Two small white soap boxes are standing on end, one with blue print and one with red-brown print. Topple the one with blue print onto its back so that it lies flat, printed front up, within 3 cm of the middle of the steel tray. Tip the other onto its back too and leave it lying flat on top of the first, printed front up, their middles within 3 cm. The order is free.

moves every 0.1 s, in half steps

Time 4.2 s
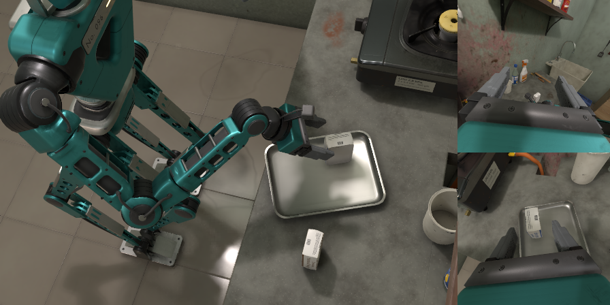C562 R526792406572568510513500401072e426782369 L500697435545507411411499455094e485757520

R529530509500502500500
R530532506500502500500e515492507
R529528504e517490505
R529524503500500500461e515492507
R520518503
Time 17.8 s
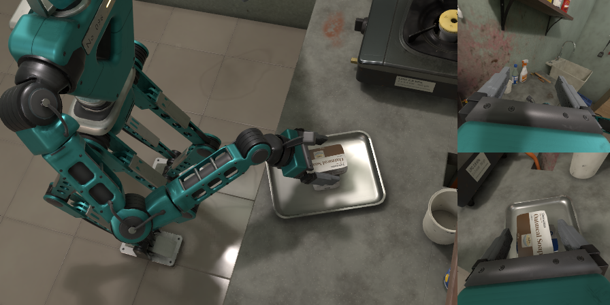C562 R528803400576564513517500401094e421781360 L500697435545507411411499455094e485757520

R466458495
R455444493
R445432490
R438426488
R436424489
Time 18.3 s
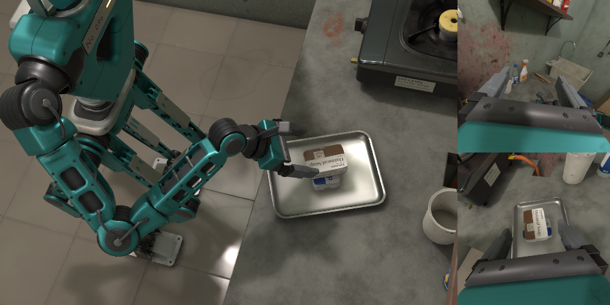C562 R514787397576564513517500401094e415778352 L500697435545507411411499455094e485757520

R443432491
R452442492
R466460495
R480474497
R491488499
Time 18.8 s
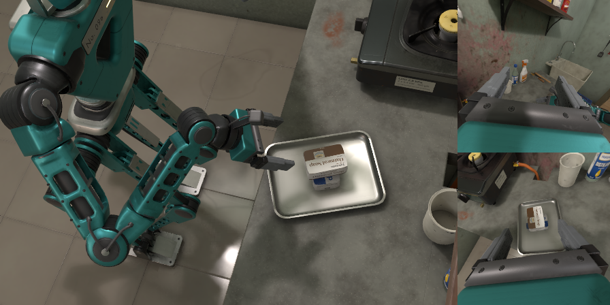C562 R503773395576564513517501401094e413775346 L500697435545507411411499455094e485757520

R497496499498500501500
hold
hold
hold
hold
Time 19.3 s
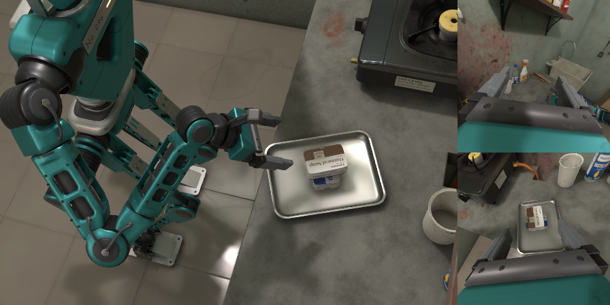C562 R502773395575564513517500401094e413775346 L500697435545507411411499455094e485757520

hold
hold
hold
hold
hold
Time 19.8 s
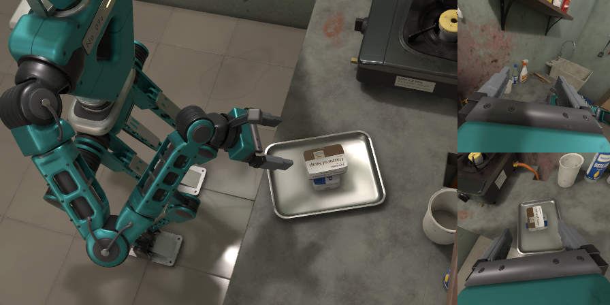C562 R502773395575564513517500401094e413775346 L500697435545507411411499455094e485757520

done
